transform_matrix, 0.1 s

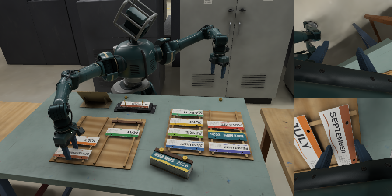R 520 -575 24, 1 0 -100, 76 -64 0, 55. L 422 350 89, 1 -1 -100, 100 2 1, 70. Base. Camera 1328 -601 696, -77 39 -51, 49 87 -7
right matrix: 0.644 0.765 0.006 0.520 0.765 -0.644 0.001 -0.575 0.004 0.004 -1.000 0.024; gripper: 0.055
left matrix: -0.020 1.000 0.007 0.422 1.000 0.020 -0.007 0.350 -0.007 0.007 -1.000 0.089; gripper: 0.070
base: 0.000 0.000 0.000

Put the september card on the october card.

right matrix: 0.644 0.765 0.006 0.518 0.765 -0.644 0.001 -0.571 0.005 0.004 -1.000 0.040; gripper: 0.049
